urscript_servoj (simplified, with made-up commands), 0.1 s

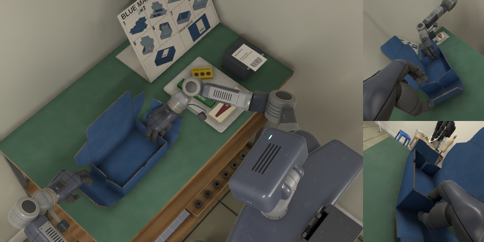R joints 47 64 -82 72 113 -62 -69, 538 -120 24, 6 29 -95, 20 93 30, 0, tips 13 40 123, 19 51 125, 5 54 126, -10 43 56, -22 42 51. L joints 46 67 -52 62 108 -94 -71, 541 212 145, 3 -36 -93, -8 93 -36, 39, tips 15 -20 124, 24 -74 125, 7 -74 125, -10 -40 66, -22 -40 59. Torso joints 499. Base. Camera -93 506 1604, 33 -40 -85, -75 -66 2
right: servoj([0.8288, 1.1230, -1.4388, 1.2497, 1.9704, -1.0784, -1.2074])
right: rq_move(255)
right: set_thumb([0.013, 0.040, 0.123])
right: set_index([0.019, 0.051, 0.125])
right: set_middle([0.005, 0.054, 0.126])
right: set_ring([-0.010, 0.043, 0.056])
right: set_little([-0.022, 0.042, 0.051])
left: servoj([0.7970, 1.1719, -0.9094, 1.0817, 1.8786, -1.6465, -1.2392])
left: rq_move(150)
left: set_thumb([0.015, -0.020, 0.124])
left: set_index([0.024, -0.074, 0.125])
left: set_middle([0.007, -0.074, 0.125])
left: set_ring([-0.010, -0.040, 0.066])
left: set_little([-0.022, -0.040, 0.059])
set_torso([0.499])
set_base([0.000, 0.000, 0.0000])

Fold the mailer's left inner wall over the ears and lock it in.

right: servoj([0.8265, 1.1150, -1.4439, 1.2403, 1.9657, -1.0736, -1.2107])
right: set_thumb([0.017, 0.065, 0.111])
right: set_index([0.020, 0.037, 0.118])
right: set_middle([0.005, 0.037, 0.115])
right: set_little([-0.021, 0.041, 0.052])
left: servoj([0.8320, 1.1318, -0.9150, 0.9834, 1.8915, -1.6763, -1.3698])
left: rq_move(151)
left: set_little([-0.021, -0.040, 0.059])
set_base([0.000, 0.000, 0.0003])
